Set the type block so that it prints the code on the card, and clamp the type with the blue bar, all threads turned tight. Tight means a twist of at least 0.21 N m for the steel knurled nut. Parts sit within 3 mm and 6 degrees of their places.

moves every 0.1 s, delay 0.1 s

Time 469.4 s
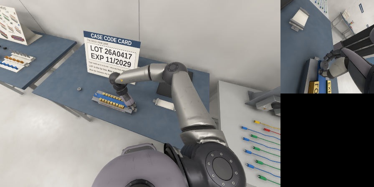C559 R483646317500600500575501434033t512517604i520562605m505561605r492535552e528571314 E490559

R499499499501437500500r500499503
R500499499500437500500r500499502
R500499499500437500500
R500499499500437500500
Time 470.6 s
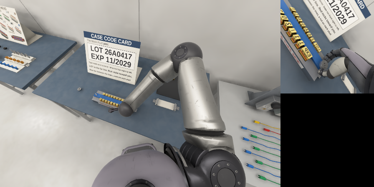C559 R483647317500600499496501600033t512517604i520562605m505562605r492533555e534550312 E490559

R499499499500437501500
R499499499500437501500
R500499499500437501500
R500499500500437500500
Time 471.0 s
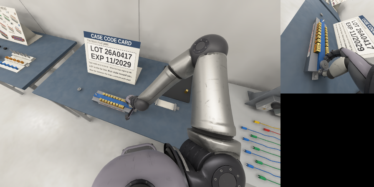C559 R482647316500600499427501568033t512517604i520562605m505562605r492533555e545544309 E490559

R500499501500437500500
R500500501500439500500
R501500501500447500500
R501500501500458500500t500504500i500496500m500496500
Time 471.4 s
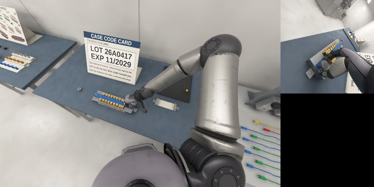C559 R483647316500600499400500500033t512517604i520562605m505562605r492533555e551545308 E490559

R500499500500472500500t500505500i500495500m500495500
R499499500500484500500m500495500e497504502
R499499499500495500500t500504500m500501500
R499499499500505500500t500504500i500501500m500501500
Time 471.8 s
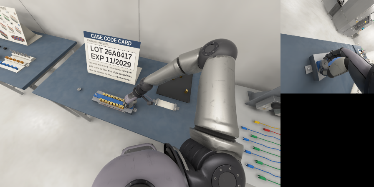C559 R483647317501600500403500475025t512521604i520558605m505559605r492533555e551547309 E490559

R500499499500516500500t500499500i500499500m500499500
R499499499500527500500t501504499i500497499m500496499
R499500499500543500500t501509498i499494499m500494498r500500498
R499500499500556500500t501511497i499493499m500493498
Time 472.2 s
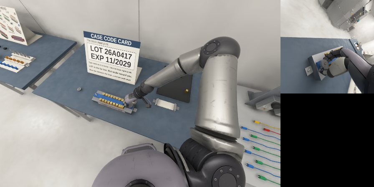C559 R483647317500600499400500504023t512522604i520557605m505557605r492534555e551545308 E490559

R499499499500563500500i499495499r500500497e490495500
R500499500500566500500t502512497i499495499
R500499500500567499500r500500498
R500499500500567499500r500500498
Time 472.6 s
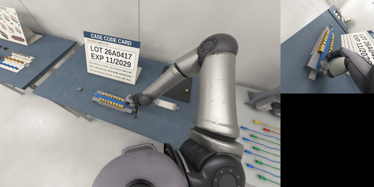C559 R483647317499600498441501581022t512522604i520556605m505556605r492534552e545544309 E490559

R500499500501567499500r500500498e464517509
R500500500501566499500
R500500500501566499500r500500498
R500499500500567499500
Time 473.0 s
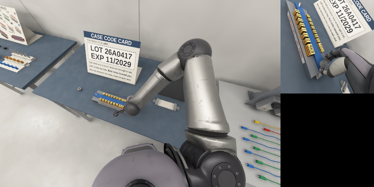C559 R483646317499600499519501598021t512522604i520556605m506556605r492534549e533551312 E490559

R500499500500567500500
R500499500500567500500t503513497r500501499
R499499500501567500500e485528503
R498499501500563499500t507512497r500501499
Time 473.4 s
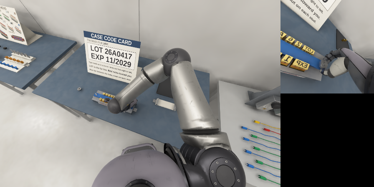C559 R483647316499600500585501553020t507523604i520556605m505554604r492534548e524560313 E490559

R498500501500544499500
R498500502500523500500t510511497i499495498r500501499
hold
Rt512510498i499494499m499499500r500501499
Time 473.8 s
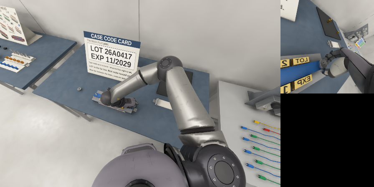C559 R483647316500600500596500527017t507525603i520556605m505553604r492535547e523565314 E490559

R499499504
Rt509507499i499495499m500499500
Rt503502500i500498499m501500500
Rt500499500i500501500m501501500
Rt500498500i500503500m500503500
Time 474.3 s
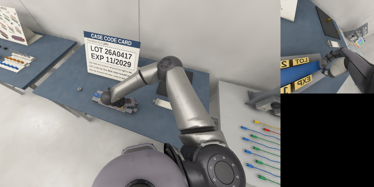C559 R483647316500600500596500527019t505524603i520557605m505553604r492536547e523564313 E490559

Rt501497500i500504500m500504500
Rt502496500i500505500m500505500
Rt505491500i500506500m500510500r500499504
Rt507491501m500508501
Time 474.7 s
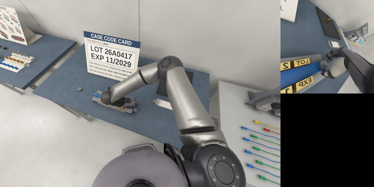C559 R483647316500600500596500526030t507519603i520562605m505559604r492536547e523564313 E490559

Rt505494501i500503500r500500505
Rt503498501r500499505
R499500500500499500500m500501500
R499499500500494500500r500499503
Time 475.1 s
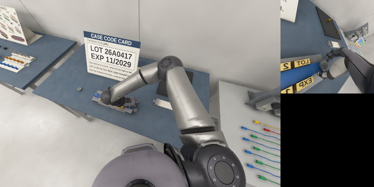C559 R483647317500600500596500527040t512513605i520565605m505565605r492534554e523564313 E490559

R499499501500487500500
R499499501500475500500
R500500500500465500500
R500500499500458500500
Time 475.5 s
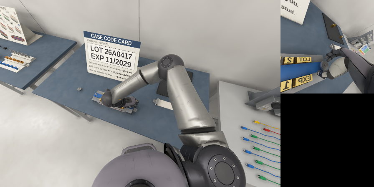C559 R483647317499600500586500551040t512513605i520565605m505565605r492534555e524562313 E490559

R500499499500456500500
R500499499500456500500
R500499499500458500500
R500499499500466500500
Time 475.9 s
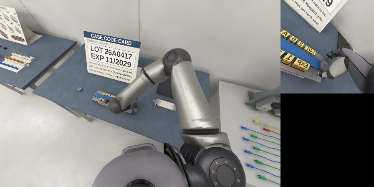C559 R483647317499600500543500590040t512513605i520565605m505565605r492534555e527555313 E490559

R500499499500477500500
R499499499500488500500
R499500499
hold
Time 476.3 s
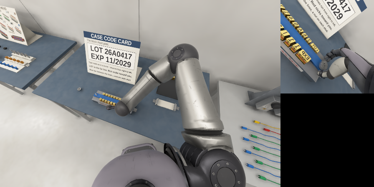C559 R483646317500600500528500596040t512513605i520565605m505565605r492534555e530553312 E490559

hold
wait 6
R499499501t501499500i500502500m500502500
R498499502
R498499502
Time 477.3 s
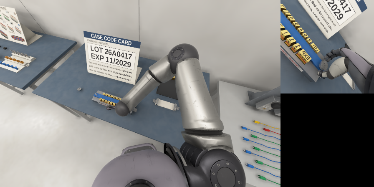C559 R483647318500600500528501596042t513512605i520566605m505567605r492534555e530553312 E490559

Rt500499500
hold
Rt500505500i500496500m500496500
Ri500495500m500495500
Rt500505500i500495500m500495500
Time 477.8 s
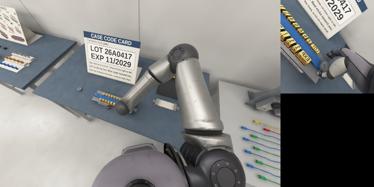C559 R482647318500600500528501596039t513514605i520565605m505565605r492534555e530553312 E490559

Rt500505500i500495500m500495500
Rt499500500i500495500m500495500
Rt500499500i500495500m500495500
Ri500495500m500495500
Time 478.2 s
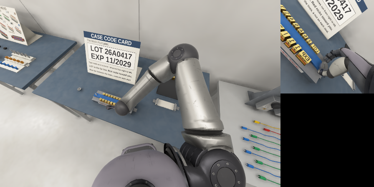C559 R482647318500600500528501596030t513516605i520559605m505559605r492534555e530553312 E490559

Ri500495500m500495500
Ri500495500m500495500
Ri500495500m500495500
Ri500495500m500495500
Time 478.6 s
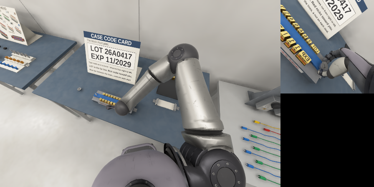C559 R482647318500600500528501596025t513515605i520552605m505553605r492534555e530553312 E490559

Ri500495500m500500499
Rm500501500
Rt501518496i498493497m499492496r500500499
Rt502530491i497488495m499486495r500500497
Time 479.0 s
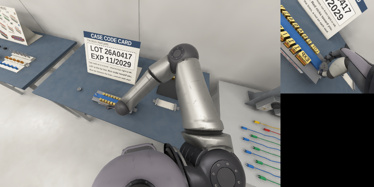C559 R482646318500600500528501596024t513515605i521549606m505553605r492534555e530553312 E490559

Rt502527492
R500499499500501500500t502529490i497486494m500486493
R501499499500508500500r500500498
R502499499500515500500t503530489m499485492r500500498
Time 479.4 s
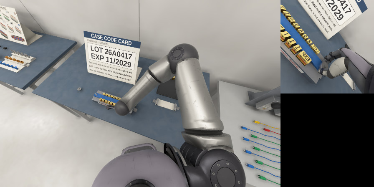C559 R482646318500600500529501596019t513518604i519549605m506551605r492534552e529553312 E490559

R503499498500520500500t502529490m498486493r500500498
R503499497500522500500t503531489m498485493r500500498e496510502
R504499497500523500500t505534486i498484492m498483491r500500498
R504499497500523500500t507537484i498482491m498480489r500501498
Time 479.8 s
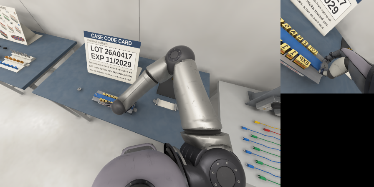C559 R483647318499600500551501586020t510518604i519549605m507552606r492534550e528556312 E490559

R504499496500523500500t508538482m498479488r500501498
R504499496500523499500i499481491m502481490
R504499496500524499500m501481489r500501499
R503499496500524500500
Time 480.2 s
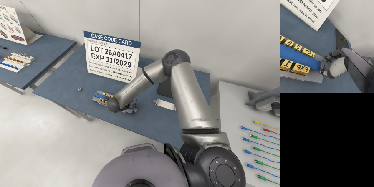C559 R483647317499600500572501569019t508519604i519549605m506552605r492535548e526559312 E490559

R503499495500524500500
R503499495500523500500t512538482i498482491m498480488
R503499495500523500500t514538483
R503499494499522500500
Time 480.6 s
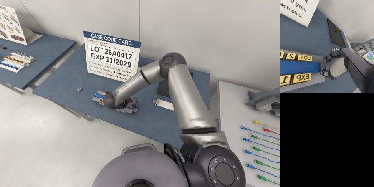C559 R484647317499600501590500543017t505520603i522547604m504552605r492536547e524562312 E490559

R502499496499516500500t516538483i495485493
hold
Ri493484492
hold
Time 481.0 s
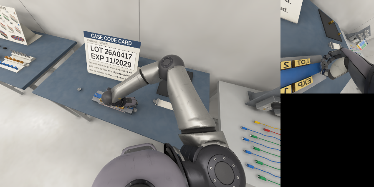C559 R484647317499600500595501531016t506521603i523548605m503551605r492536547e524563313 E490559

Rt517537482i492482491
Rt514530489i491487494m501485493
Rt505510498i497496498m501495498
Rt500499500i502499499m500501500
